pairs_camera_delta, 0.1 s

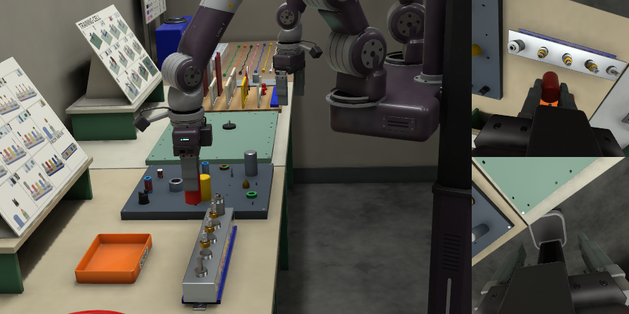R 154 -170 1844, 6 94 35, 50 -33 80, 94. L -88 46 1319, 5 91 40, -4 41 -91, 31. Base. Camera 648, -6 -94 -35

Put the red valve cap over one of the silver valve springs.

R: position x=+0 y=+0 z=+0 | L: position x=+12 y=+19 z=-49 rotation rx=-0.8 ry=-11.0 rz=-4.9 grip=-31 | base forward=+0 left=+0 turn_left=+0.0
